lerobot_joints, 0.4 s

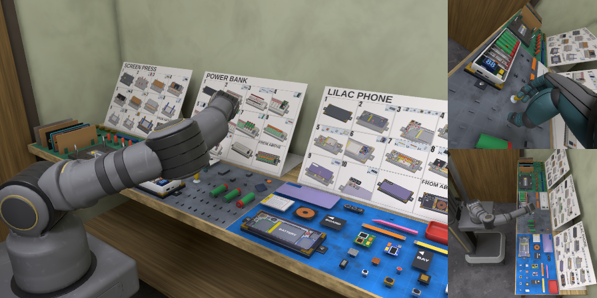R joints 60 70 86 91 -44 62 -51, 516 25 74, -1 -4 -100, 29 96 -4, 31, tips 12 18 104, 18 61 105, 4 61 105. Torso joints 488. Base. Camera -184 -594 494, 74 57 -37, 60 -80 -2
{"j1.pos": 60.1, "j2.pos": 70.5, "j3.pos": 86.3, "j4.pos": 90.7, "j5.pos": -44.5, "j6.pos": 62.3, "j7.pos": -50.9, "grip.pos": 38, "thumb_x.pos": 12.5, "thumb_y.pos": 18.0, "thumb_z.pos": 104.4, "index_x.pos": 17.9, "index_y.pos": 60.9, "index_z.pos": 105.5, "middle_x.pos": 3.8, "middle_y.pos": 61.5, "middle_z.pos": 105.0, "t1.pos": 488.3, "forward.pos": 0.0, "left.pos": 0.0, "turn_left.pos": 0.0}

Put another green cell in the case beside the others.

{"j1.pos": 56.7, "j2.pos": 80.4, "j3.pos": 84.8, "j4.pos": 74.8, "j5.pos": -43.6, "j6.pos": 77.4, "j7.pos": -76.8, "grip.pos": 38, "thumb_x.pos": 13.1, "thumb_y.pos": 17.1, "thumb_z.pos": 104.2, "index_x.pos": 17.9, "index_y.pos": 61.1, "index_z.pos": 105.5, "middle_x.pos": 3.9, "middle_y.pos": 61.7, "middle_z.pos": 105.1, "t1.pos": 488.0, "forward.pos": 0.0, "left.pos": 0.0, "turn_left.pos": 0.0}
